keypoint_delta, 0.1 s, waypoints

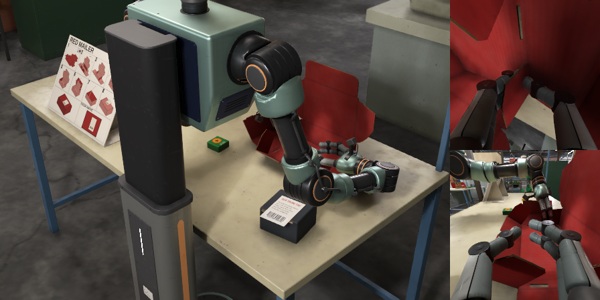R 269 945 1518, -67 7 74, 74 -4 67, 11, tips 0 -14 145, 12 14 146, -12 14 146. L 196 1024 1745, 48 85 -21, -49 47 74, 0, tips 0 4 142, 12 -7 147, -12 -10 146. Base. Camera 1048, -1 52 85, 100 3 0

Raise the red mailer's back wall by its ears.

R500507501505502505497503496t500502500i500498500m500498500 L499509501497500498498500498t500488495i500531479m500529482 B500499500
